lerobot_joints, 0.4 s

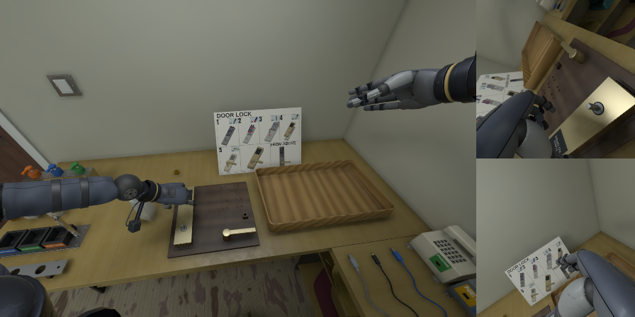R joints 72 43 -34 106 -109 78 -88, 583 -125 1298, 13 84 -52, 95 -26 -19, 96, tips 15 -12 123, 21 106 124, 4 106 125, -13 107 122, -28 104 102. L joints 70 81 -102 114 81 -21 -42, 455 324 890, 32 14 -94, -40 91 0, 51, tips 15 -2 124, 16 -93 126, 6 -43 77, -10 -40 66, -21 -39 59. Torso joints 754. Camera 131 22 1472, 72 19 -67, 26 -97 0
{"right_j1.pos": 71.7, "right_j2.pos": 42.7, "right_j3.pos": -34.3, "right_j4.pos": 106.4, "right_j5.pos": -108.6, "right_j6.pos": 78.4, "right_j7.pos": -88.1, "right_grip.pos": 100, "right_thumb_x.pos": 14.9, "right_thumb_y.pos": -12.0, "right_thumb_z.pos": 123.1, "right_index_x.pos": 21.1, "right_index_y.pos": 105.6, "right_index_z.pos": 124.2, "right_middle_x.pos": 3.9, "right_middle_y.pos": 106.3, "right_middle_z.pos": 125.3, "right_ring_x.pos": -12.6, "right_ring_y.pos": 106.7, "right_ring_z.pos": 121.6, "right_little_x.pos": -28.1, "right_little_y.pos": 104.3, "right_little_z.pos": 102.2, "left_j1.pos": 69.7, "left_j2.pos": 81.1, "left_j3.pos": -101.6, "left_j4.pos": 113.8, "left_j5.pos": 80.6, "left_j6.pos": -21.5, "left_j7.pos": -41.8, "left_grip.pos": 53, "left_thumb_x.pos": 14.8, "left_thumb_y.pos": -2.0, "left_thumb_z.pos": 124.1, "left_index_x.pos": 15.6, "left_index_y.pos": -92.6, "left_index_z.pos": 125.8, "left_middle_x.pos": 6.1, "left_middle_y.pos": -43.3, "left_middle_z.pos": 77.0, "left_ring_x.pos": -9.8, "left_ring_y.pos": -40.0, "left_ring_z.pos": 65.9, "left_little_x.pos": -21.0, "left_little_y.pos": -39.4, "left_little_z.pos": 59.3, "t1.pos": 753.8}

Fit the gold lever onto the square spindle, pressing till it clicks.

{"right_j1.pos": 71.6, "right_j2.pos": 42.7, "right_j3.pos": -34.3, "right_j4.pos": 106.4, "right_j5.pos": -108.6, "right_j6.pos": 78.4, "right_j7.pos": -88.2, "right_grip.pos": 100, "right_thumb_x.pos": 14.9, "right_thumb_y.pos": -12.0, "right_thumb_z.pos": 123.1, "right_index_x.pos": 21.1, "right_index_y.pos": 105.6, "right_index_z.pos": 124.3, "right_middle_x.pos": 3.9, "right_middle_y.pos": 106.3, "right_middle_z.pos": 125.3, "right_ring_x.pos": -12.6, "right_ring_y.pos": 106.7, "right_ring_z.pos": 121.6, "right_little_x.pos": -28.2, "right_little_y.pos": 104.3, "right_little_z.pos": 102.2, "left_j1.pos": 69.6, "left_j2.pos": 81.1, "left_j3.pos": -101.6, "left_j4.pos": 113.8, "left_j5.pos": 80.5, "left_j6.pos": -21.5, "left_j7.pos": -41.8, "left_grip.pos": 100, "left_thumb_x.pos": 14.7, "left_thumb_y.pos": 12.2, "left_thumb_z.pos": 122.9, "left_index_x.pos": 23.9, "left_index_y.pos": -106.2, "left_index_z.pos": 124.0, "left_middle_x.pos": 5.8, "left_middle_y.pos": -104.6, "left_middle_z.pos": 125.5, "left_ring_x.pos": -9.8, "left_ring_y.pos": -39.9, "left_ring_z.pos": 65.9, "left_little_x.pos": -20.7, "left_little_y.pos": -39.4, "left_little_z.pos": 59.3, "t1.pos": 753.8}
